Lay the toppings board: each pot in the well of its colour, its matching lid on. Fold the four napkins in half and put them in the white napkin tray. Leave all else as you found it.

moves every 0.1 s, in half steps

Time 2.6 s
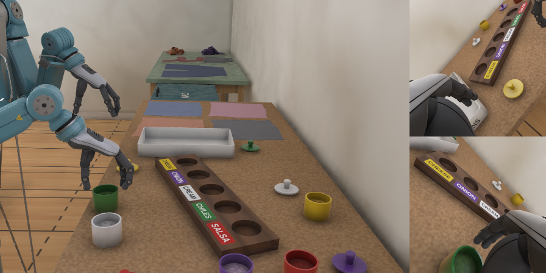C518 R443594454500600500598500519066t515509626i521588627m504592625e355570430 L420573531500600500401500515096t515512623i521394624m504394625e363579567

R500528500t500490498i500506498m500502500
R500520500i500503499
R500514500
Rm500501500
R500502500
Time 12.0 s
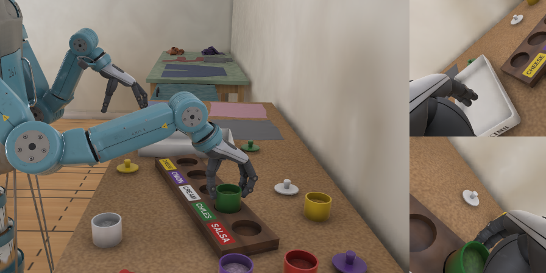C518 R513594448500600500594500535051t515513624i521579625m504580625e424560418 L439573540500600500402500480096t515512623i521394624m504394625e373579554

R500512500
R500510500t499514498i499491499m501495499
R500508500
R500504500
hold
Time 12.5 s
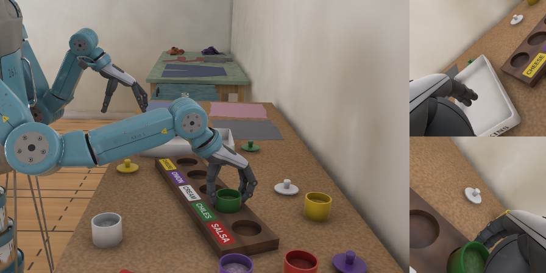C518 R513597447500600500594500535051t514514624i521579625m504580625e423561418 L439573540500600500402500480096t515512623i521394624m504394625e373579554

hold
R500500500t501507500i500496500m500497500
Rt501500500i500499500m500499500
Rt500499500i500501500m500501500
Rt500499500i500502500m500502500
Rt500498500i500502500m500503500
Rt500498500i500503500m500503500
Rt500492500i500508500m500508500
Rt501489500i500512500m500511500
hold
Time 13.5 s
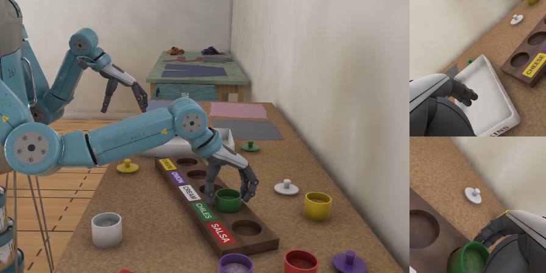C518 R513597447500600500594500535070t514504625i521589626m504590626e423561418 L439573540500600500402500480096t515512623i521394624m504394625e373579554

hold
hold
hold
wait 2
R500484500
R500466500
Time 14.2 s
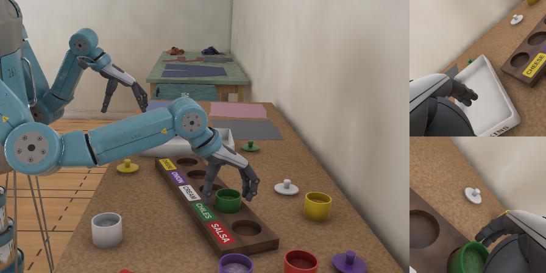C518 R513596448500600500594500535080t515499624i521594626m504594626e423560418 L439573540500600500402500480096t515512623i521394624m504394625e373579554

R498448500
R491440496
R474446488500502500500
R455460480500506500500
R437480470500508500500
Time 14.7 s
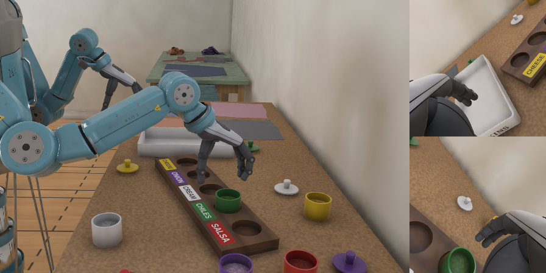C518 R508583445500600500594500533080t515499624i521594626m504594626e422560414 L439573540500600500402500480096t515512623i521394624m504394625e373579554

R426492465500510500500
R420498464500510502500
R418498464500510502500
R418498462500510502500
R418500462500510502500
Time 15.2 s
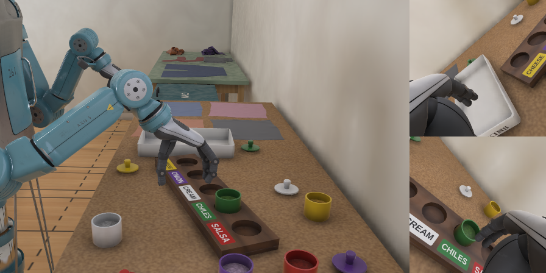C518 R487581436501600500597499525080t515499624i521594626m504594626e406566402 L439573540500600500402500480096t515512623i521394624m504394625e373579554

R418500462500510502500e429516468
R418498464500510502500
R418498464500510502500
R418500462500510502500
R420502462502510502500
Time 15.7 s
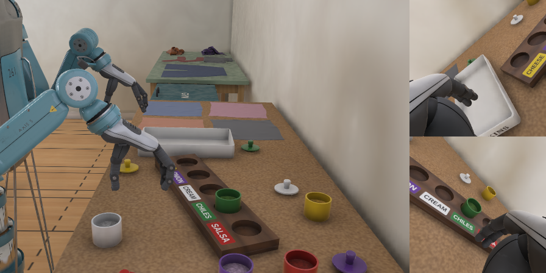C518 R466580427501600500599499516080t515499624i521594626m504594626e386569394 L439573540500600500402500480096t515512623i521394624m504394625e373579554

R426506465500508502500
R440514473500506502500
R459522481500504502500
R479526491
R493526496
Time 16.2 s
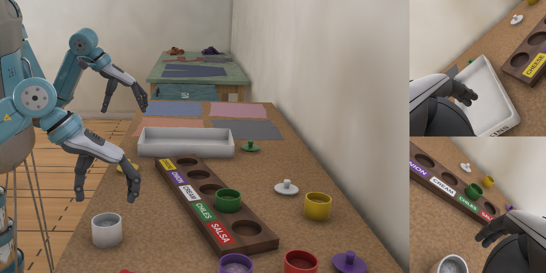C518 R452584421500600500599500511080t515499624i521594626m504594626e369569393 L439573540500600500402500480096t515512623i521394624m504394625e373579554

R498518500
hold
hold
hold
R502506500
R502514500
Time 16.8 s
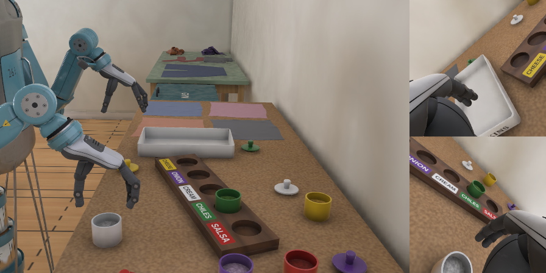C518 R452587421500600500599500511080t515499624i521594626m504594626e368569393 L439573540500600500402500480096t515512623i521394624m504394625e373579554

R500522502
R500528502
R500534502
R500536502
R500532502
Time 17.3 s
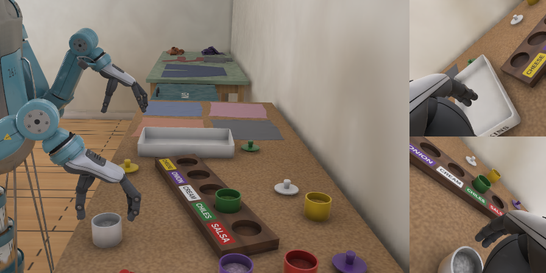C518 R452594422499600500599501511080t515499624i521594626m504594626e364571396 L439573540500600500402500480096t515512623i521394624m504394625e373579554

R498528502
R498520500
R500514500
hold
hold
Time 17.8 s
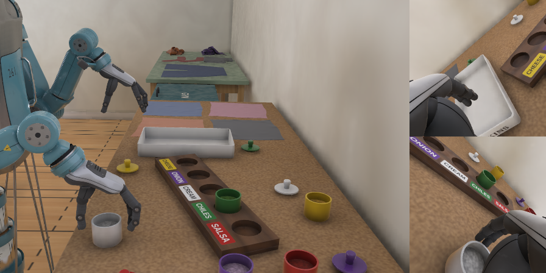C518 R452599422499600500599501511080t515499624i521594626m504594626e362571397 L439573540500600500402500480096t515512623i521394624m504394625e373579554

hold
Rt500505500i500496500m500495500
hold
Ri500496500m500495500
Rt500504500i500496500m500495500
Rt500504500i500496500m500495500
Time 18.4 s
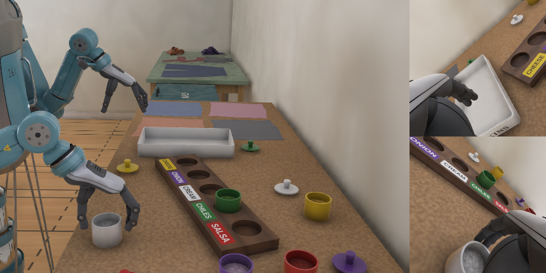C518 R452599422500600500599500511069t515504624i521589626m504588626e362571397 L439573540500600500402500480096t515512623i521394624m504394625e373579554

Rt500504500i500496500m500495500
Rt500504500i500495500m500495500
Rt500504500i500495500m500495500
Rt500504500i500495500m500495500
Rt500504500i500495500m500495500
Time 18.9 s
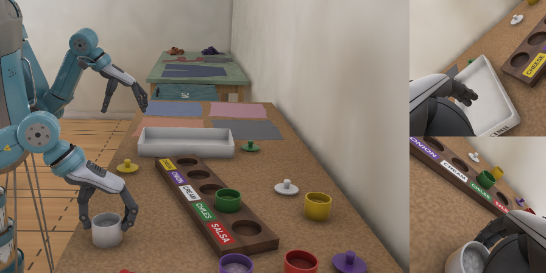C518 R452599422500600500599500511056t515510624i521582625m504581626e362571397 L439573540500600500402500480096t515512623i521394624m504394625e373579554

Rt500504500i500495500m500500499
Rt500499500i500500499m500499500
Rt500505500i500498500m500498500
Rt500510499i500494499m500495499
Rt501514499i500492500m500495499
Ri500492499m500495499
Rt501514499i499491499m500493499
hold
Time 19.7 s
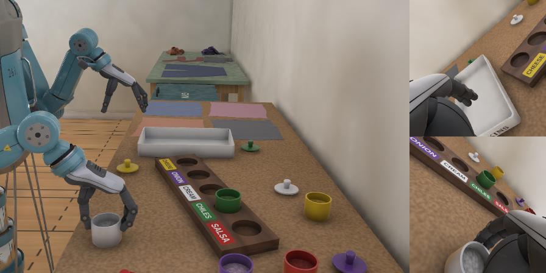C518 R452599422500600500599500511052t515512625i521579625m504579625e362571397 L439573540500600500402500480096t515512623i521394624m504394625e373579554

hold
R500484500m500494499
R500464500
R500444500
R502430500
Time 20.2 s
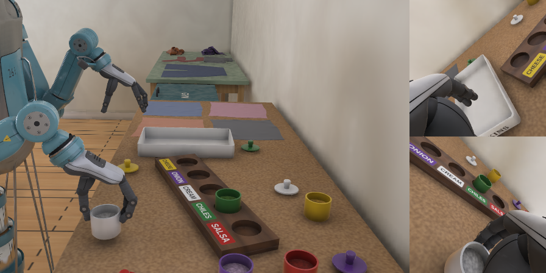C518 R452593422500600500599500511051t515512625i521579625m504579625e365570395 L439573540500600500402500480096t515512623i521394624m504394625e373579554

R510430508
R522440519500498500500
R539464537500494500500
R554482551500492500500e582504520
R563494559500492500500e583506530
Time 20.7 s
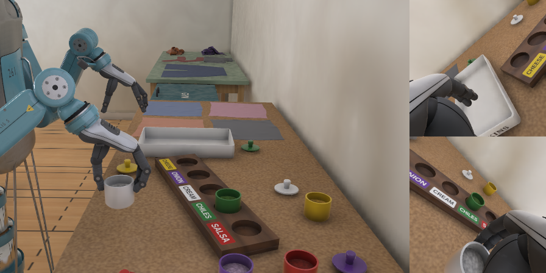C518 R459580429500600500599500515051t515512625i521579625m504579625e382569394 L439572540500600500402500480096t515512623i521394624m504394625e373579554

R566498562500492500500e580504536
R566500562500490500500e575502539
R566500562500490498500
R566500562502490498500t499514498m501494499
R566498562502490498500
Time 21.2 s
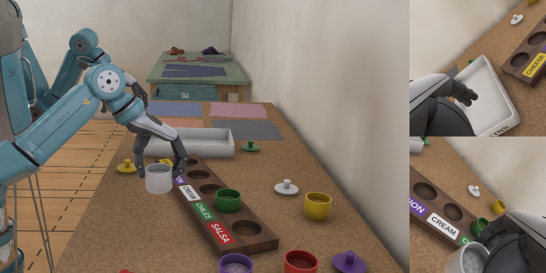C518 R477580444499600500597501523051t515512625i521579625m504579626e403569405 L439573540500600500402500480096t515512623i521394624m504394625e373579554

R566498562500490498500
R566500562500492498500
R566500562500492498500
R566500562500490498500
R563504559500490498500
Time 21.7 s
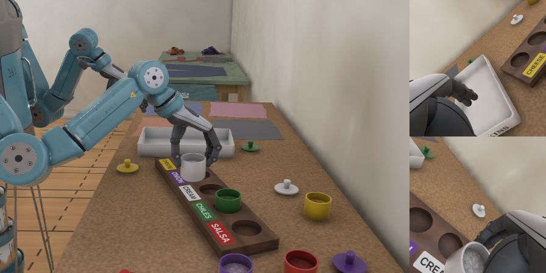C518 R495580460500600499595501531051t514512624i521579625m504579626e419565418 L439573540500600500402500480096t515512623i521394624m504394625e373579554

R556510553502492498500
R541522538502494498500
R526532522
R512536511
R503530503
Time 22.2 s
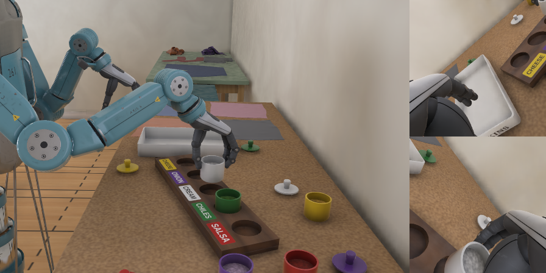C518 R505586469500600500594500535051t514512624i521579625m504579626e424562426 L439573540500600500402500480096t515512623i521394624m504394625e373579554

R498518500500500500500t501514498
hold
hold
hold
R502502502
R502506502
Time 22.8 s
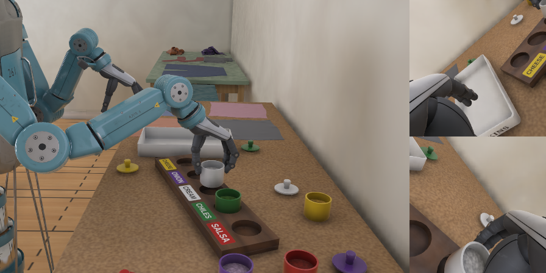C518 R505589469500600500594500535051t514512624i521579625m504579626e423563426 L439573540500600500402500480096t515512623i521394624m504394625e373579554

R502510502
R500514500
R500516500
R500516500
R500516502
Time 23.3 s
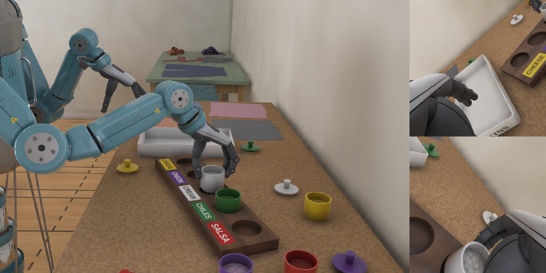C518 R505592469500600500594500535051t514512624i521579625m504579626e422564426 L439573540500600500402500480096t515512623i521394624m504394625e373579554

R500518500
R498516500
R500512500t502514499
R500508500
R500506500
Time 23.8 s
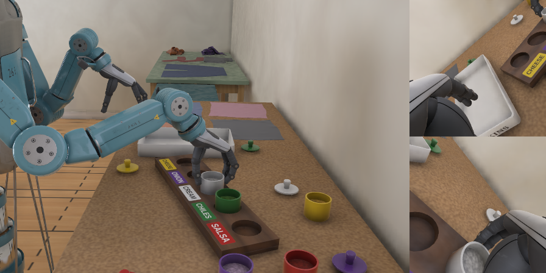C518 R505596469500600500594500535051t515512624i521579625m504579626e421565426 L439573540500600500402500480096t515512623i521394624m504394625e373579554

hold
hold
hold
R500500500t500507500i500496500m500497500
Rt499500500i500499500m500499500
Rt500499500i500501500m500501500
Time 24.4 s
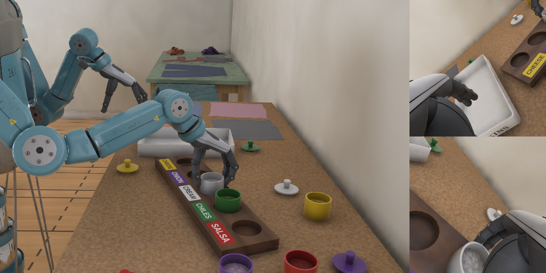C518 R505597469500600500594500535053t515511625i521579625m504579626e421565427 L439573540500600500402500480096t515512623i521394624m504394625e373579554

Rt500499500i500502500m500502500
Rt500499500i500503500m500503500
Rt500498500i500503500m500503500
Rt500492500i500508500m500509500
Rt500489500i500512500m500513500
Rt500492500
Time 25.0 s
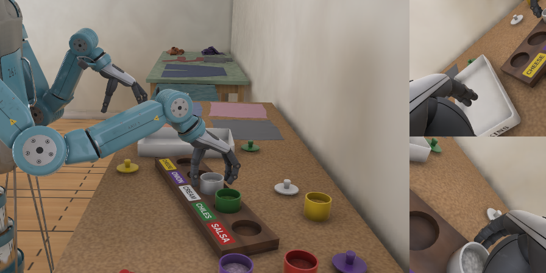C518 R505597469500600500594500535075t515501625i521591626m504591626e421565427 L439573540500600500402500480096t515512623i521394624m504394625e373579554

hold
Rm500501499
Ri500501500
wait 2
R500484500
R500466500
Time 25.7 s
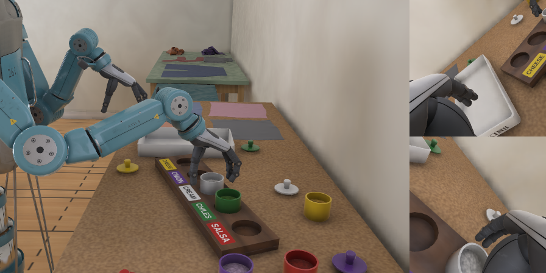C518 R505594469500600500594500535080t515499625i521594626m504594625e421565426 L439573540500600500402500480096t515512623i521394624m504394625e373579554

R500448498
R501440494
R502444480500502500500
R504454462500504500500
R506472442500508500500
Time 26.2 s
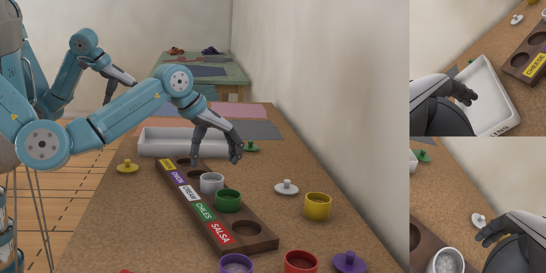C518 R506581464500600500594500533080t515499625i521594626m504594625e425561424 L439573540500600500402500480096t515512623i521394624m504394625e373579554

R508488426500510500500
R508498418500510502500
R508500416500510500500
R510500414500512500500
R509500414500510500500
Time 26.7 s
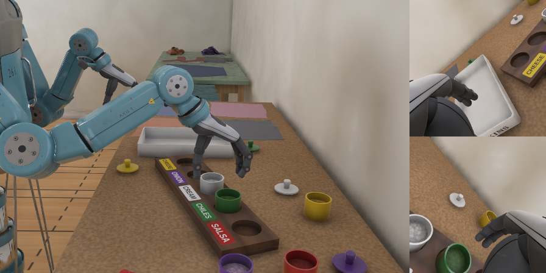C518 R508580442500600500597500523080t515499625i521594626m504594625e422560413 L439573540500600500402500480096t515512623i521394624m504394625e373579554

R509500414500510500500
R508500416500512500500
R510500416498512500500
R508500416500510500500
R509500414500510500500
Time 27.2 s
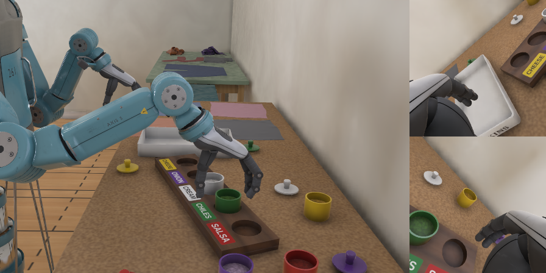C518 R509580419500600500599500514080t515499625i521594626m504594625e419557404 L439573540500600500402500480096t515512623i521394624m504394625e373579554

R509500414500512500500
R510500414498512500500
R510500416500510500500
R510502418500510500500
R508508426500510500500
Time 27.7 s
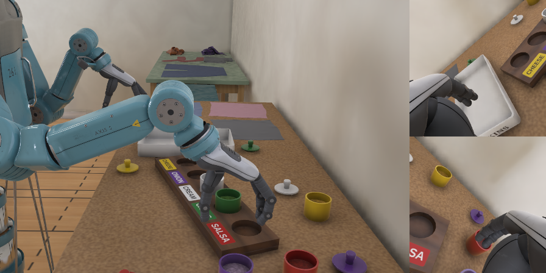C518 R512581397500600501600500504080t515499625i521594626m504594625e419552397 L439573540500600500402500480096t515512623i521394624m504394625e373579554

R505516442498508500500
R503520458498506500500
R503524478
R502524492
R500516500
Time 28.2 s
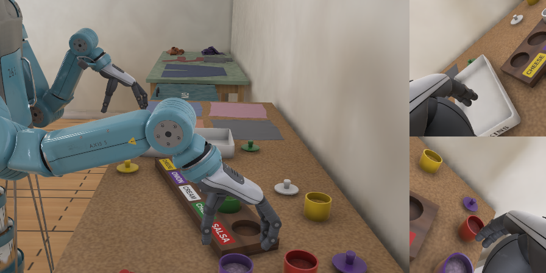C518 R512586390500600500600500501080t515499625i521594626m504594625e418551396 L439573540500600500402500480096t515512623i521394624m504394625e373579554

hold
hold
R500508500
R502516500
R502524498
R502528498
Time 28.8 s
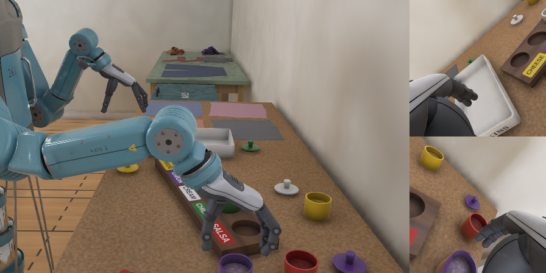C518 R513589390500600500600500501080t515499625i521594626m504594625e418552397 L439573540500600500402500480096t515512623i521394624m504394625e373579554

R500534498
R502534498
R502532500
R500526500
R498520500
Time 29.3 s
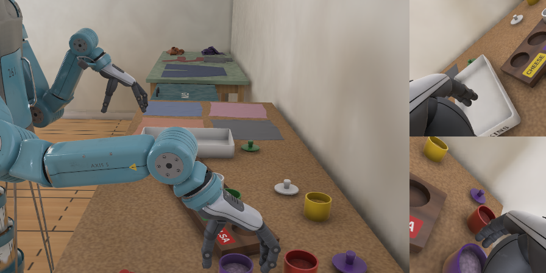C518 R513598389500600500600500501080t515499625i521594626m504594625e418554398 L439573540500600500402500480096t515512623i521394624m504394625e373579554

R500512500
R500508500
hold
R500500500
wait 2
Rt500504500i500496500m500495500
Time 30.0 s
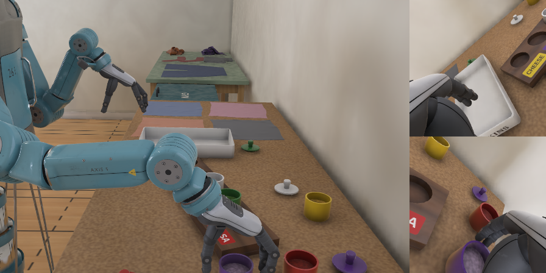C518 R513599389500600500600500501080t515499625i521594626m504594625e418554399 L439573540500600500402500480096t515512623i521394624m504394625e373579554

hold
Rt500504500i500496500m500495500
Rt500504500i500496500m500495500
Rt500504500i500495500m500495500
Rt500504500i500495500m500495500
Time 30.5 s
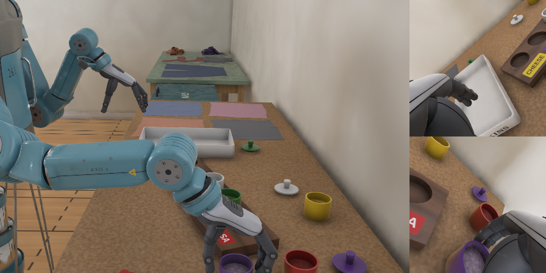C518 R513599389500600500600500501065t516506625i521587625m504585625e418554399 L439573540500600500402500480096t515512623i521394624m504394625e373579554

Rt499504500i500495500m500495500
Rt499504500i500495500m500495500
Rt500504500i500495500m500495500
Rt500504500i500495500m500500501
Rt500504500i500495500m500501500
Rt500501500i500499500m500499500
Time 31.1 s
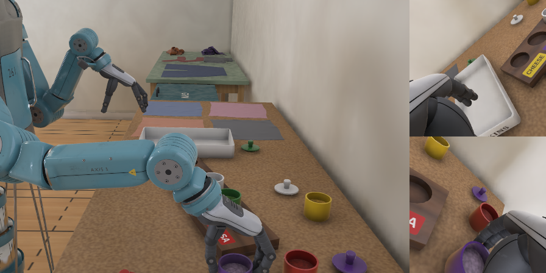C518 R513599389500600500600500501055t515511625i521580626m504581626e418554399 L439573540500600500402500480096t515512623i521394624m504394625e373579554

Rt500505499i500497499m500497499
Rt501510499i500493499m500495499
Rt501513499i500491499m500495499
hold
Rt501514499i499490499m500494499
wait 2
R500484500
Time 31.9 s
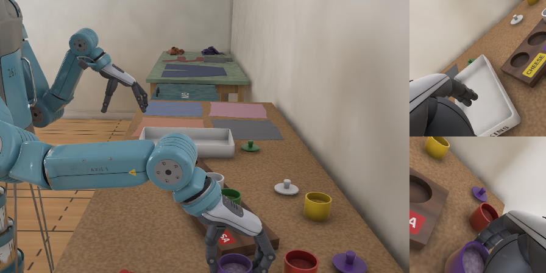C518 R513599389500600500600500501052t515512624i521579625m504579625e418554399 L439573540500600500402500480096t515512623i521394624m504394625e373579554

R500466500
R500444500
R500430502
R500426508
R498434520
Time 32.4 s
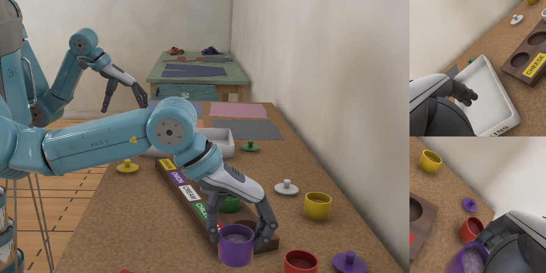C518 R513583390500600500600500501052t515512624i521579625m504579625e419551396 L439573540500600500402500480096t515512623i521394624m504394625e373579554

R493456541500496500500
R488476563500492500500
R485492579500490502500
R486496585502492502500
R485500587502492500500
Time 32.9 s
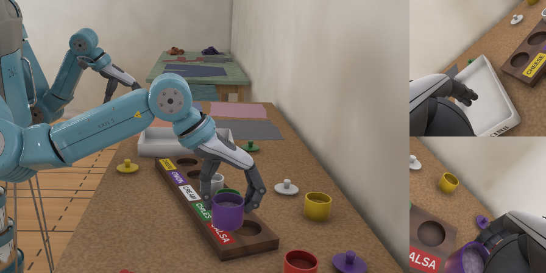C518 R510579409500600500600500507052t515512624i521579625m504579625e419554399 L439573540500600500402500480096t515512623i521394624m504394625e373579554

R485500587500490500500
R483500586500490500500
R485498587500492500500
R485500587502492500500
R485500587502490500500t500514498i500491499
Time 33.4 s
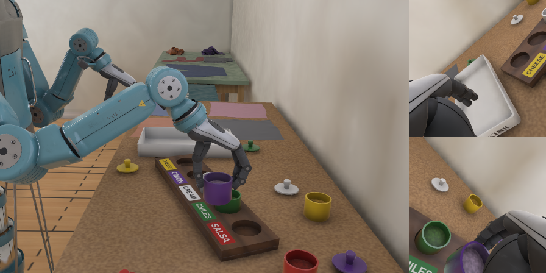C518 R506579432500600500599500515052t515512624i521579625m504579625e419559406 L439573540500600500402500480096t515512623i521394624m504394625e373579554

R484500584500490500500
R486498585500492500500
R485498587500492500500
R485498587502490500500
R483500586502490500500
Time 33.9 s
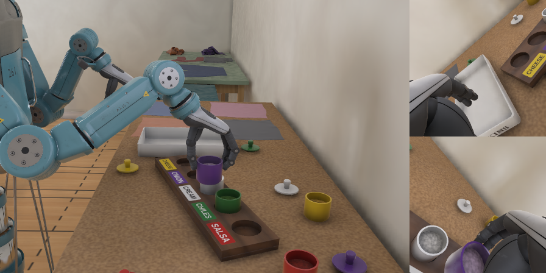C518 R502579454500600500597500524052t515512624i521579625m504579625e421561416 L439573540500600500402500480096t515512623i521394624m504394625e373579554

R484500584500492500500
R485498587500492500500
R485498587500492500500
R485500587500492500500
R486500585500490500500
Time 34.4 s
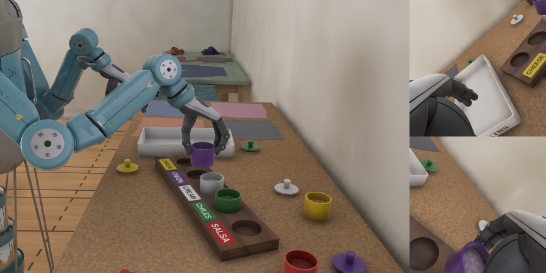C518 R499579477500600500595500531052t515512624i521579625m504579625e424562428 L439573540500600500402500480096t515512623i521394624m504394625e373579554

R485506579500490500500
R487514569500492500500e503500531
R492528545e502500511
R495540523e496504499
R498538508
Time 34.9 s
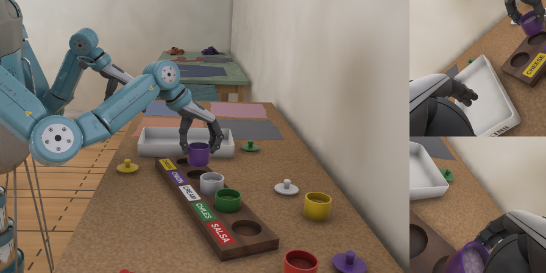C518 R496586490500600499594501535052t515512624i521579625m504579625e425562435 L439572540500600500402500480096t515512623i521394624m504394625e373579554

R497528503
R500514502
hold
R500500498
hold
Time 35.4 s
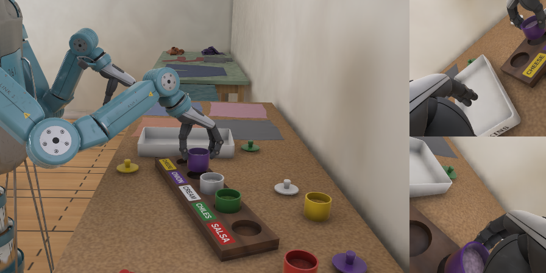C518 R496588490500600500594500535052t515512624i521579625m504579625e424563435 L439573540500600500402500480096t515512623i521394624m504394625e373579554

hold
R500502500
R502506500
R502512502
R500514502
R500516500
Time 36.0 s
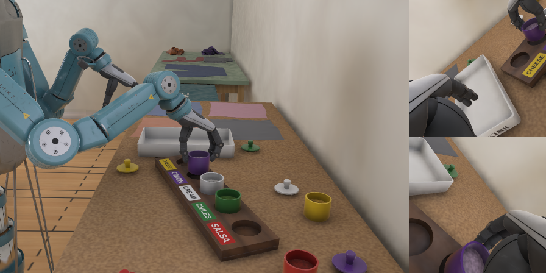C518 R497591491500600500594500535052t515512624i521579625m504579625e423564435 L439573540500600500402500480096t515512623i521394624m504394625e373579554

R500516500
R500518500
R500518500
R500516500
R500512500
